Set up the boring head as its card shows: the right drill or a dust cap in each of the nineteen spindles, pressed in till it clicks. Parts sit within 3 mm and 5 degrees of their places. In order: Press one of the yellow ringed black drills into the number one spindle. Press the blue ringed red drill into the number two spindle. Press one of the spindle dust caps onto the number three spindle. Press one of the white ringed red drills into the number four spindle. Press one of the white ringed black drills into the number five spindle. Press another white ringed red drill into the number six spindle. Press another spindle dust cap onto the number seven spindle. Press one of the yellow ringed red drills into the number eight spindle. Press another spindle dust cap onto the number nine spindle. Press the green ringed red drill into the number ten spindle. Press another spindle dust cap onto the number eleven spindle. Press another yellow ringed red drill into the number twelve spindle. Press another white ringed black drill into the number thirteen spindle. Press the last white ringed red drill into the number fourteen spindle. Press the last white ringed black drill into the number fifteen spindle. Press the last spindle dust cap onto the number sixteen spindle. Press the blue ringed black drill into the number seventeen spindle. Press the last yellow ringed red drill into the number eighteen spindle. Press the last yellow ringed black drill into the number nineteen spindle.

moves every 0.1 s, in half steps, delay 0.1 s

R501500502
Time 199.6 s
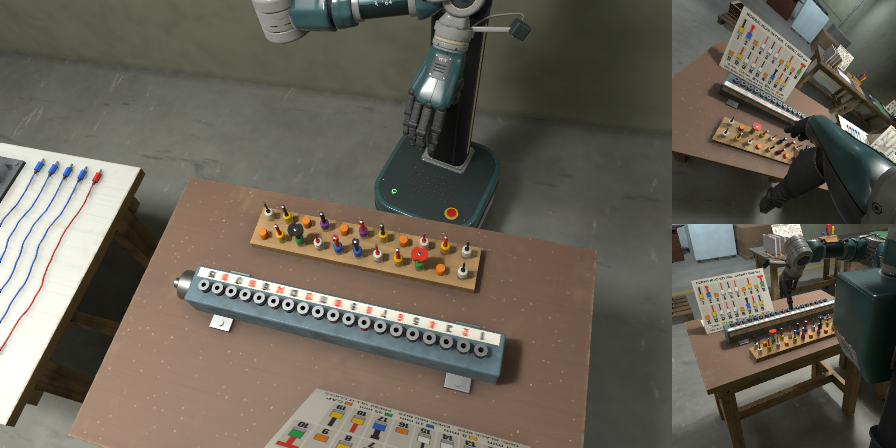C561 R526697403500600500451501413096t515488623i521606624m504606625r487607622l472604602e458659446

Rm500498500
Ri498500500m500481499r500489501l500498501
Ri496500500m500456485r500458494l502476507
Ri495500500m502445462r502437467l506446496
Rm502460457r503450448l507440468
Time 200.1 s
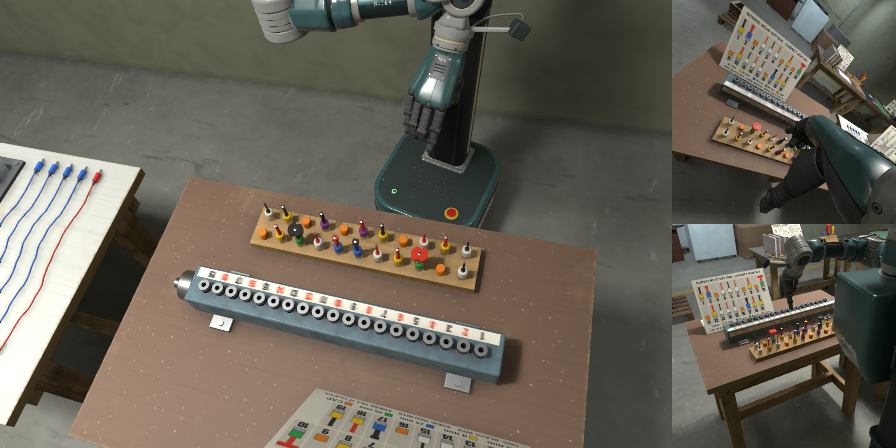C561 R526697403501600500451501413080t515488623i517606624m504560608r488561613l474576609e458659446

Ri498500500m502483470l505463455
Rl501489465
Rm500499494l500500486
Rm500500495r500501495l500501494
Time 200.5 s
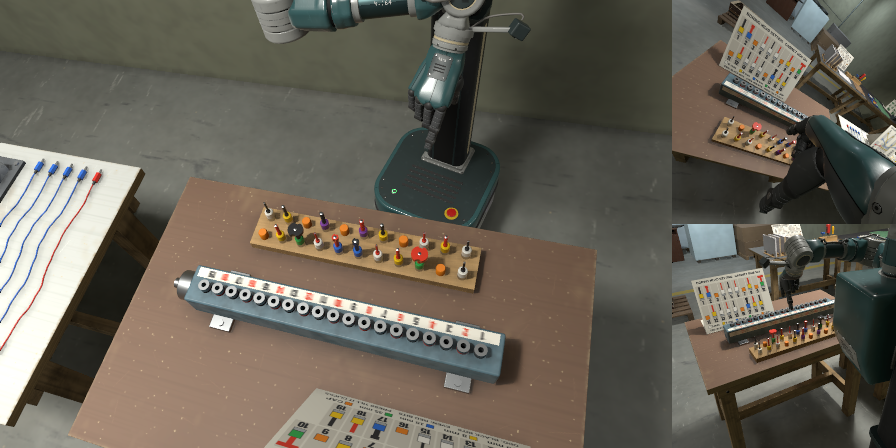C561 R526697403501600500451501413072t515488623i515605624m506543579r490539571l478538564e458659446

B500500503
Rr500500498 B500501509
Rr500500499 B501501519
B502502529
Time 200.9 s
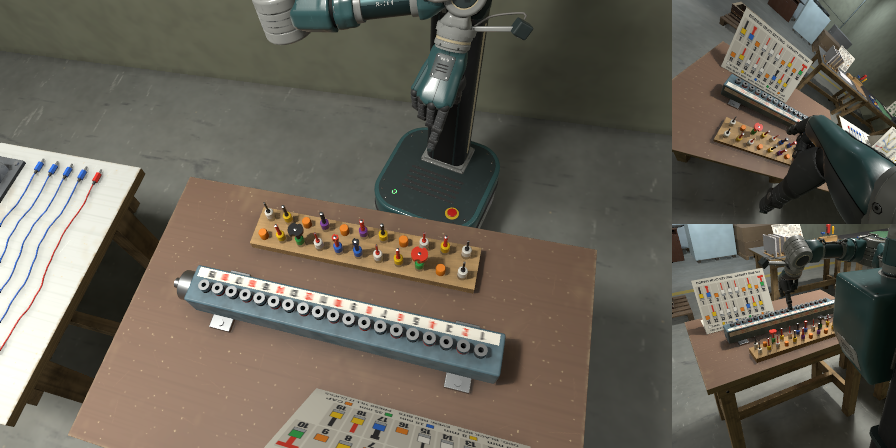C561 R528696403501600500453501412072t515488623i515606624m506543574r490540567l479539560e459659445

B502502539
B502503547
B503504555
B503504562
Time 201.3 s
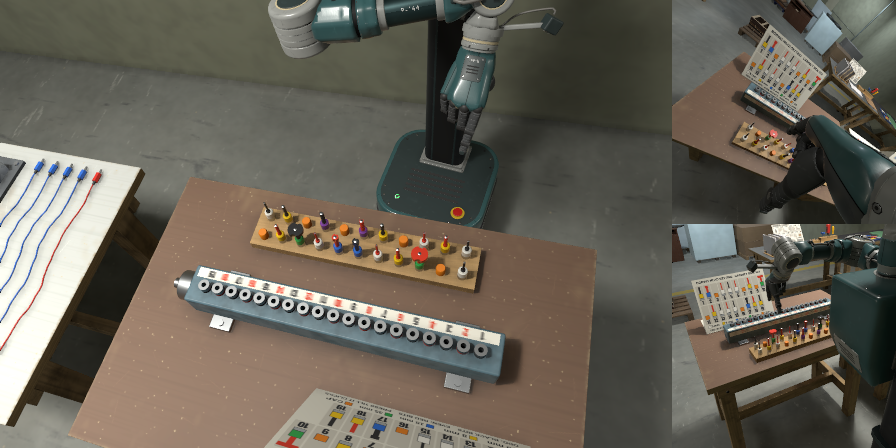C561 R544697400501600500466501406072t515488623i515606624m506543574r490540566l479539560e471659432

B503504568
B503505573
B504505577
B504505580
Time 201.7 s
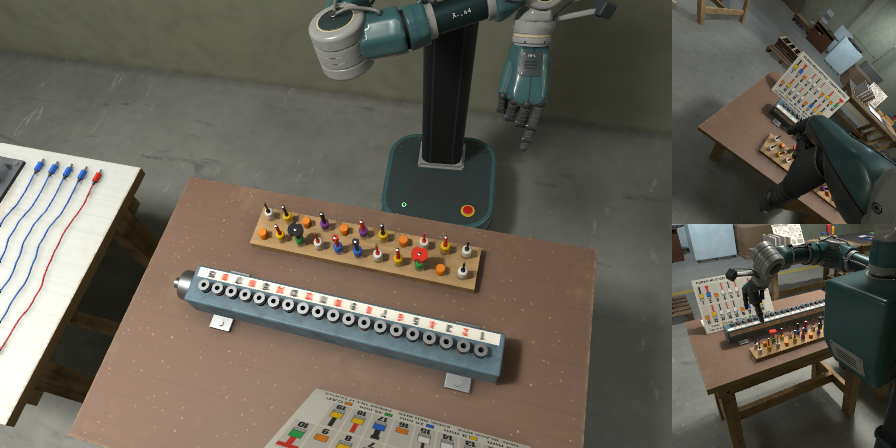C561 R569697402500600501487501401072t515488623i515606624m506543574r490540566l479539560e491659416

B504505582
B504506583
B504506582
B503505580
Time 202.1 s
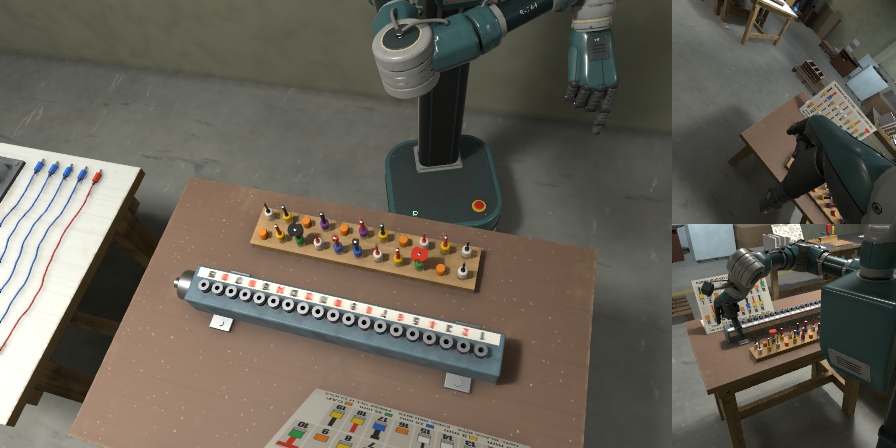C561 R594697408500600501508501400072t515488623i515606624m506543574r490540566l479539560e511659407

B503505577
B503504573
B504504568
B503504562
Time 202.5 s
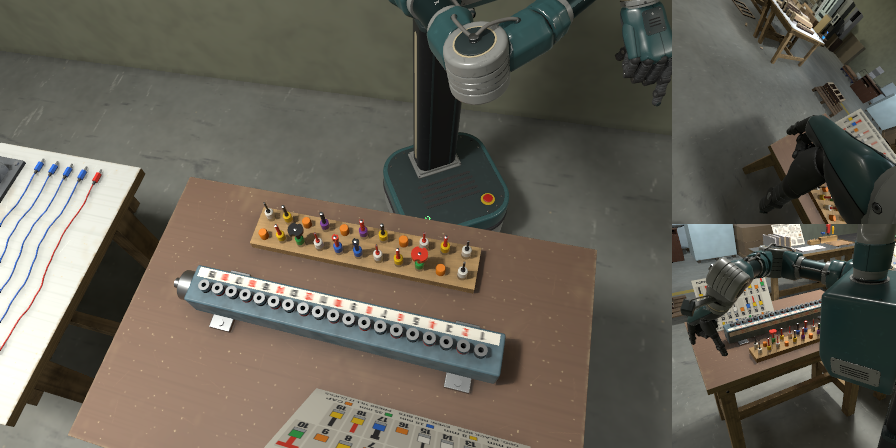C561 R618697420500600501531501405072t515488623i515606624m506543574r490540566l479539560e537659400

B503504554
B502503546
B502502538
B501502530
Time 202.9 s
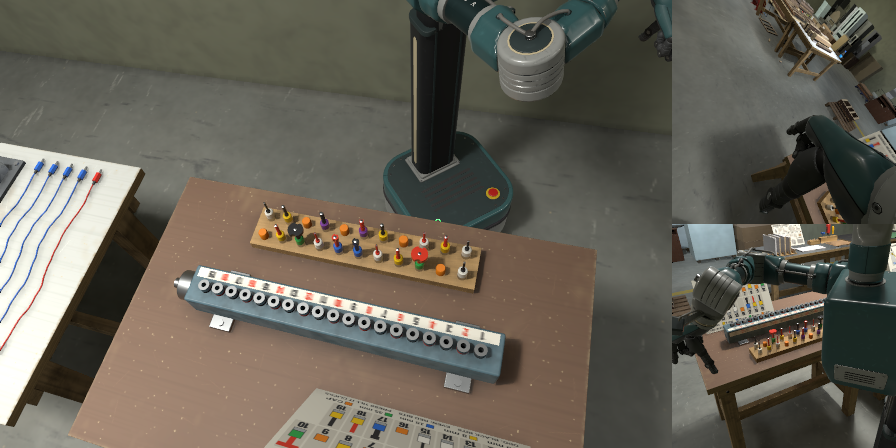C561 R632697432500600501545501411072t515488623i515606624m506543574r490540566l479539560e557659400

B501501520
B501501510
hold
hold
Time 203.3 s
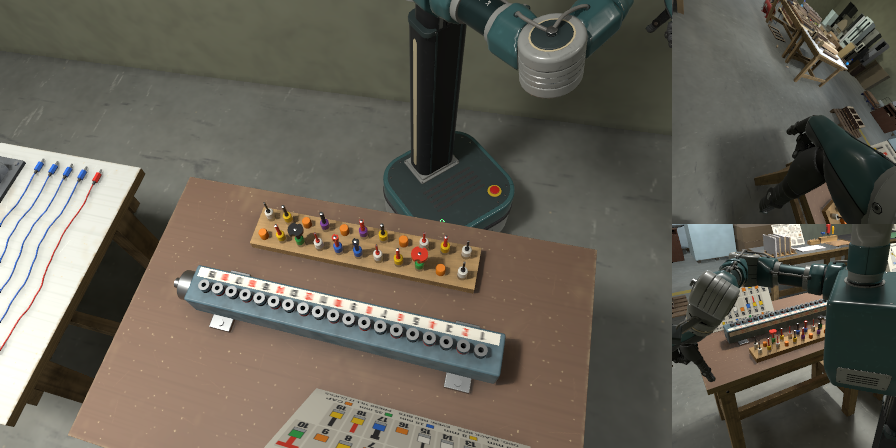C561 R636697436500600501550501413072t515488623i515606624m506543574r490540566l479539560e565659400

hold
hold
hold
R500504503
R500514503e499514498
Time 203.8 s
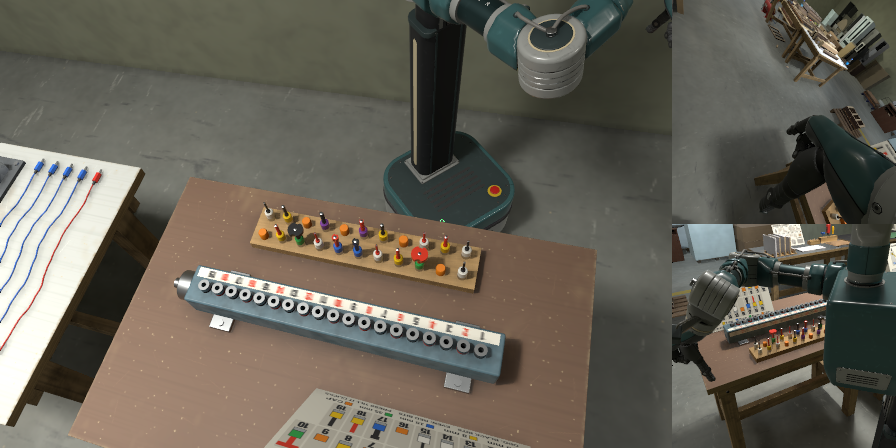C561 R636697436500600501549501413072t515488623i515606624m506543574r490540566l479539560e565659400

R500526503e499528498
R500538503e499538498
R500544503e499540498
R500538503e500538500
